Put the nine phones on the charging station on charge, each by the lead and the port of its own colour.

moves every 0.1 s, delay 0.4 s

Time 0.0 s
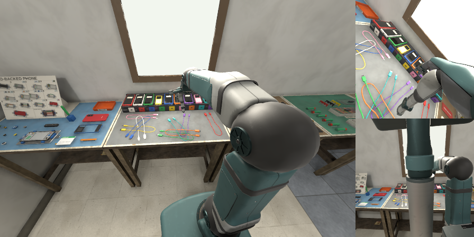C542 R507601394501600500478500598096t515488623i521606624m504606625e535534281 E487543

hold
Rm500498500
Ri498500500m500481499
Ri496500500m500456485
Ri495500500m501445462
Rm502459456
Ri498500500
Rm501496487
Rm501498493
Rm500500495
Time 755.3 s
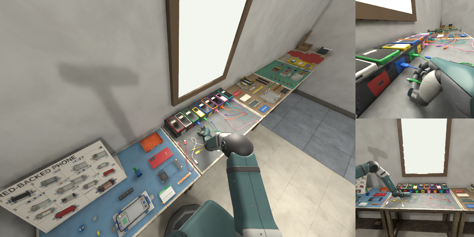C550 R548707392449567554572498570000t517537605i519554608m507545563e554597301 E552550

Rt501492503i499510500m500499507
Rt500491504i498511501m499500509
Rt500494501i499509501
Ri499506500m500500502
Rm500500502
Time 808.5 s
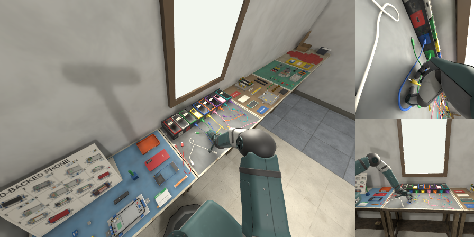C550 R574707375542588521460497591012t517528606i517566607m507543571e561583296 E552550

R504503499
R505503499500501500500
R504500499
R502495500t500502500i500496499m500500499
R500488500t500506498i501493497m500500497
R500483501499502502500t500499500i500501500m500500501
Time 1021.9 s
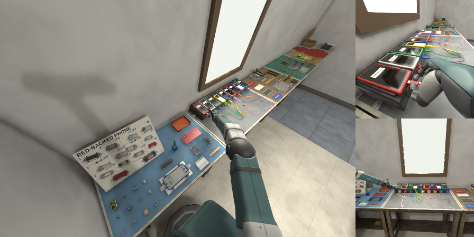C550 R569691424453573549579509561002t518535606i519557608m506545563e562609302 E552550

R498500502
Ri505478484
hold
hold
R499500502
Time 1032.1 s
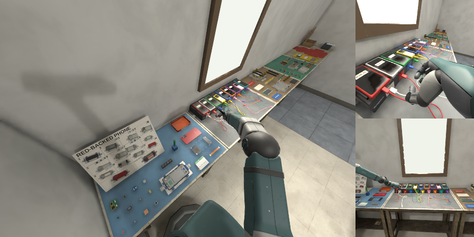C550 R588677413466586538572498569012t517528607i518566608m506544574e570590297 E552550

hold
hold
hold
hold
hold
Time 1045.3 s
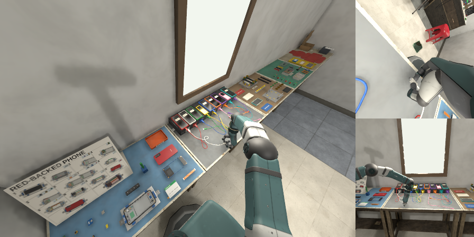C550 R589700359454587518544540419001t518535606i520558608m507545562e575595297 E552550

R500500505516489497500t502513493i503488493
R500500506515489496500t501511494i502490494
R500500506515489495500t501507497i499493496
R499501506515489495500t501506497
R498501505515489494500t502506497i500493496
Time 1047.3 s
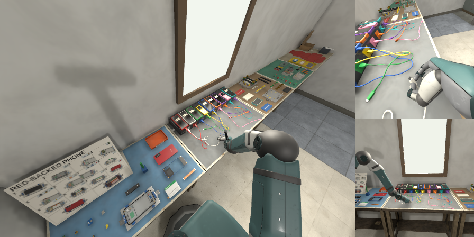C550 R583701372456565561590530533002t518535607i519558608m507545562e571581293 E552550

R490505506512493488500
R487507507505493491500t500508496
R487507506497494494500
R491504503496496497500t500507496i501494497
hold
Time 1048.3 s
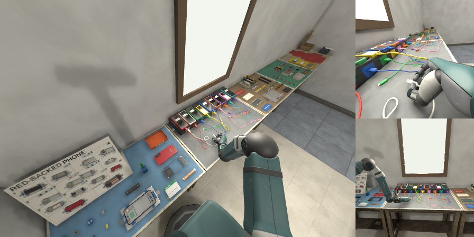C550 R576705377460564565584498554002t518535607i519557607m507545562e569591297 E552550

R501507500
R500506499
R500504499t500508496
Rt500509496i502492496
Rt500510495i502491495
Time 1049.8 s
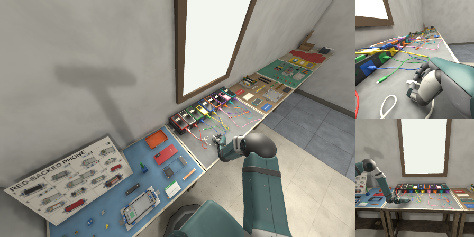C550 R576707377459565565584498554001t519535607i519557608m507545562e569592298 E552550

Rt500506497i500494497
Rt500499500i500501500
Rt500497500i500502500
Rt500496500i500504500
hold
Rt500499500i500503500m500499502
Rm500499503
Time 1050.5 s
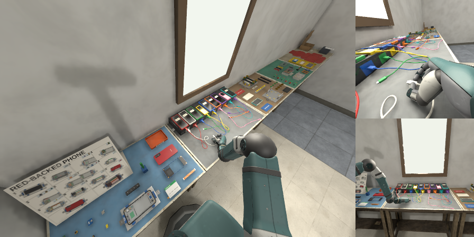C550 R576707377459565565584498554003t519534607i519558608m507545562e569592298 E552550

Rt499500500i499501500m500499507
Rm500499507
Rm500500506
R500500500m500500502
Rm500500502
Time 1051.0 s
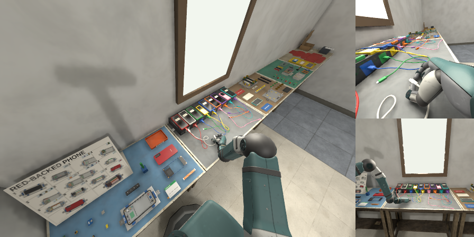C550 R576707377459565565584498554007t519532607i519562608m507544566e569592298 E552550

hold
Rm499500502
hold
R500500501
R500500504m500500501
R500501504
R500502502
Rm500500501
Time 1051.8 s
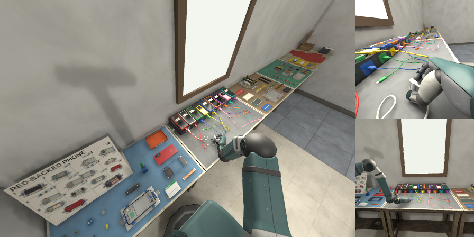C550 R576707377459565565584498554007t518531607i518563608m506543573e569593298 E552550

Rt499500500
hold
Rm500501501
Rt499501500i500498500
R500503500t499505500i500495500
R500506500
R499508500500500500500i500495500
R499509499t499500499i500498499
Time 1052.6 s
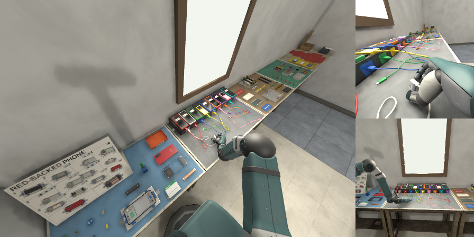C550 R577707378459565565584498554007t518531607i518562608m506543574e569593298 E552550

Rt500502498i501497498m500500498
R499510499t499504497i501495497m500500497
Rt499505498i501494498m501500497
Rm501500497
Rm501500497
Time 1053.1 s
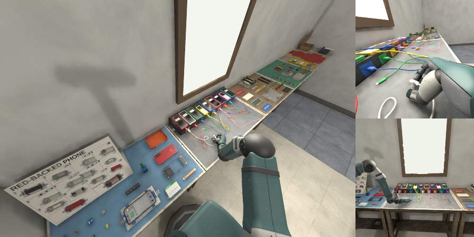C550 R577707379460564565584497554003t519534606i518559608m506543573e569594299 E552550

hold
hold
Rt500511495i502490495m501500497
R496510499t501517491i503485491
Rt501519489i503483489
Rt501520489m501500497
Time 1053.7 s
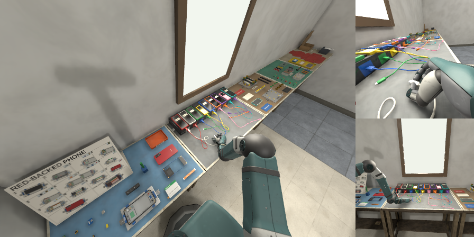C550 R577708379460565565584496555002t519534606i519558607m506544570e569594299 E552550

hold
hold
R498499500498500502500t501519489m500500497
R497497499497500502500t501518490i503484490
R498491501498500502500t501517491i503484490m500500497
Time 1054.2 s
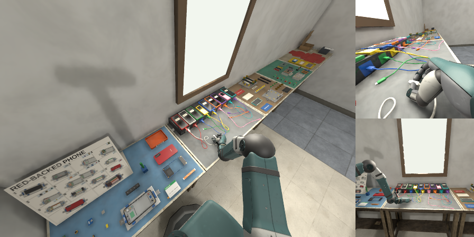C550 R577708379460565565584496555002t519535606i519557607m506546569e569594299 E552550

R499485504498500501500t500513493i502487492m500500497
R500479514t500509496i502491495
R500477522499499500500t500507497i500493496m500500498
R500476526499498499500t501506497
R501477525m500499499
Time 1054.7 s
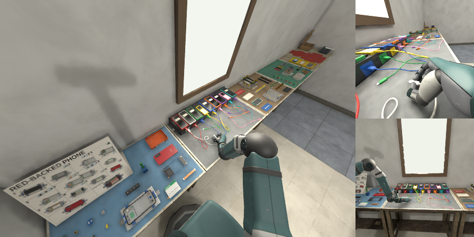C550 R577703380459567562584500555001t518536606i522557609m506546564e569590297 E552550

R501486516
R500495506
hold
hold
hold
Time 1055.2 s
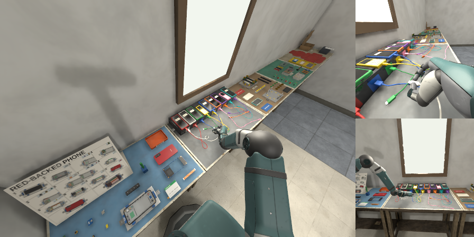C550 R577693390459568561583500556001t518535606i519558608m506545563e567585296 E552550

hold
R501501500
R501501499
hold
hold
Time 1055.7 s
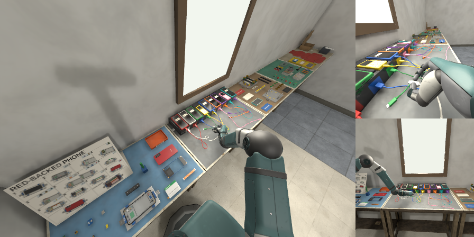C550 R577693390459568561583500556001t518535606i519558608m506545562e567585295 E552550

hold
B498500500
B489500500
B475500499
B459500499
B448500499
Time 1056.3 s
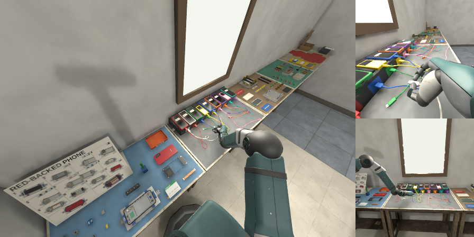C550 R577694390459568561583500556001t518535606i519558608m506545562e567585295 E552550

B442500499
B442500499
R501500500t500507496 B447500499
B457500500
R501501501499500500500 B472500500
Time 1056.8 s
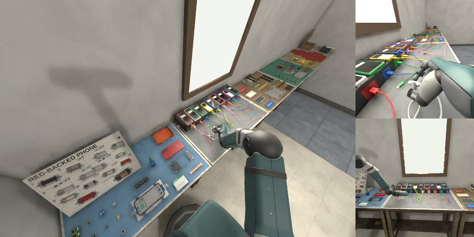C550 R577694390459568561583500556001t518535606i519558608m506545562e570585297 E552550

B487500500
hold
hold
hold
hold
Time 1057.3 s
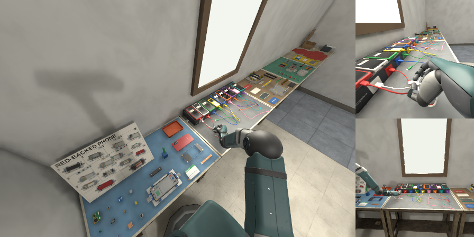C550 R578694390459568561583500556001t517535606i519558608m506545562e568585296 E552550

hold
hold
hold
R496498513500499500500
R493497527500498499500
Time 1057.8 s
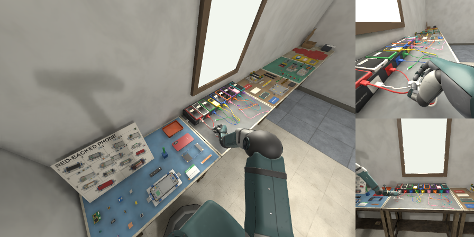C550 R577694390459568560583500556001t517535606i519558608m506545562e567585296 E552550

R492497533500497499500
R492497533500497499500t500508496i501492495
R492496532500497499500t500509495i501490494
R492496533500497499500t501511494i502489493
R492496533500498499500t501512493i502488492
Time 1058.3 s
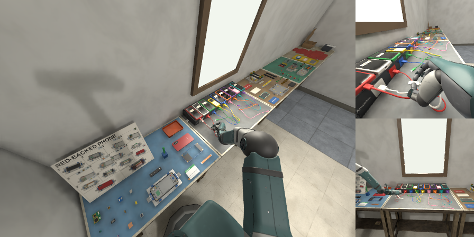C550 R575693399458568559581499559001t517535606i519558608m506545562e566589297 E552550

R493497530500498499500t502514493i502487492
R496498519t502514492
Ri502486491
Rt504511494i503489493
Rt503506497i501493496
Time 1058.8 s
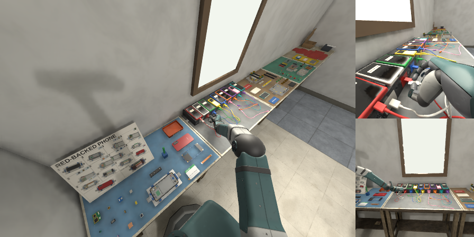C550 R570691416456570557578499562001t515536606i519558608m506545562e563599301 E552550

hold
R500500500i499494496
R499500503500502503500
R497500506499503506500
R496499508498504507500
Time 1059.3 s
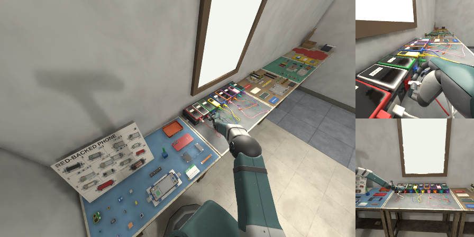C550 R570691418456570557578498563001t516535606i519557609m506545562e563601301 E552550

R497499507498504507500
R499499504499503505500
hold
R500500500
hold
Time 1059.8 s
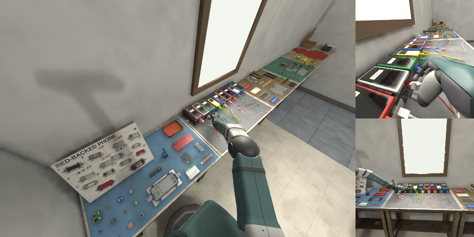C550 R569691421452566558581507559001t516535606i519557608m506545562e563604301 E552550

hold
hold
R500499500
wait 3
R498498503
R496497504501500501500
R496497504
R498498502
R499498501
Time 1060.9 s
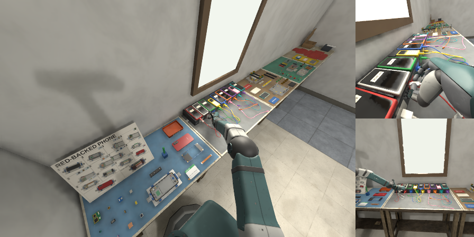C550 R568691422452566558581509558001t516535606i519557608m506545562e562604302 E552550

hold
R499499501
hold
R499500501t502507497
R499501501
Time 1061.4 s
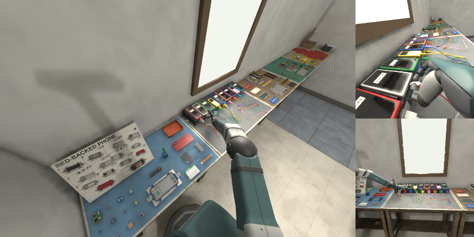C550 R567689423451565559581509558001t516535606i519557608m506545562e562605302 E552550

Rt503508496i501493496
Rt502507497i500494497
Ri500495498
Rt501504499i500496499
Rt500501502i500498502m500499512
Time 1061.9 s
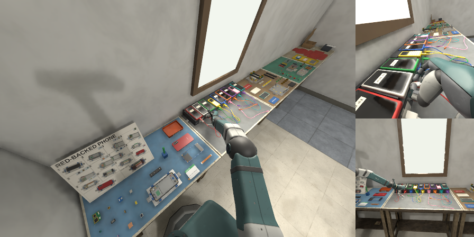C550 R567690423451565558581509558000t517537606i520555607m506545562e562605302 E552550

Rt500502502i500498502
Rt500503501i500497501
Rt500504500i501496499
Rt500501499i500499499m500500501
Rt501502498i501497498m500500499
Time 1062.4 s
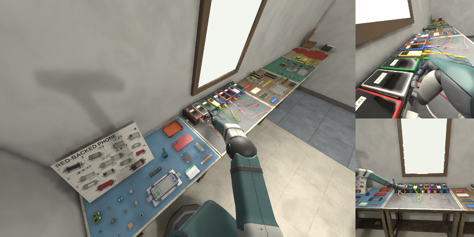C550 R567690423451565559581509558000t518540606i519552608m506543571e562605302 E552550

R504498496502499497500t501500498i500500498m500500499
R509495490504498494500t500494501i499506499
R513493486503497492500t500490500i498512500m500500501
R515493485499497492500t500489501i498513500
R519492486493496491500
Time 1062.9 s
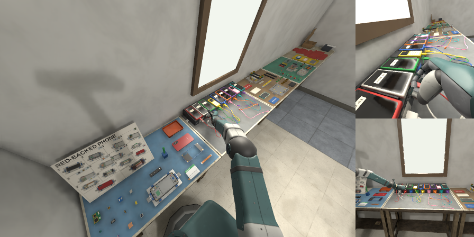C550 R567689423452565559581507559000t518540606i520552608m506544573e562604302 E552550

R524490486489496490500t500496499
R528489487487495489500t500499499i500501500
R528490487487493489500
R528490488487492489500
R526490489488492489500
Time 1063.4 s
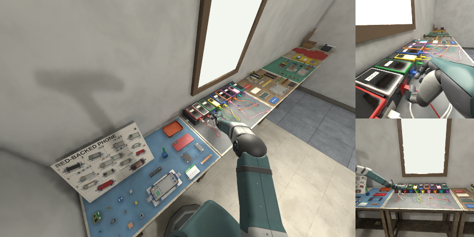C550 R577686415459575552577498563011t517529607i517566607m506544574e566595299 E552550

R519493492491494492500
R509497496
R502499499499499499500
hold
hold
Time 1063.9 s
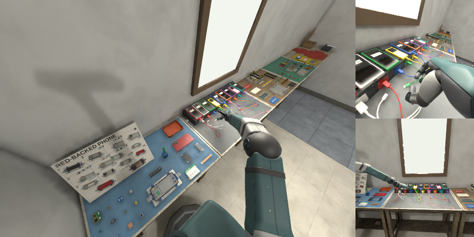C550 R590682408470591529568499573012t518528606i518566607m506544574e571590297 E552550

B506500500
B519500499
B532500499
B535500498
B526500498
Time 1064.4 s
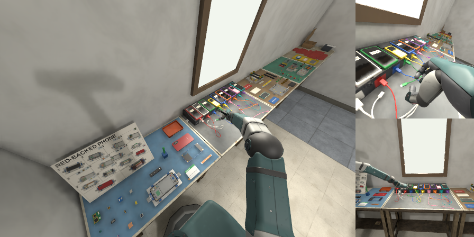C550 R591681408470591529568499573012t518528606i518566607m506544574e572589297 E552550

hold
hold
hold
hold
hold
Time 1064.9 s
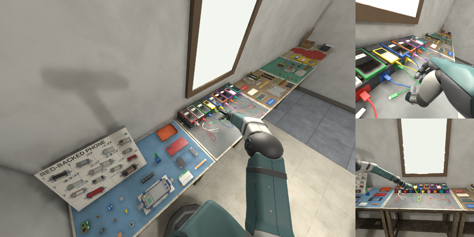C550 R590682408470591529568499573012t518528606i518566607m506544574e571589296 E552550

hold
hold
hold
R499502501496495496500t500501500i500499500
R498504501493489492500t500503499i500497499m500500499
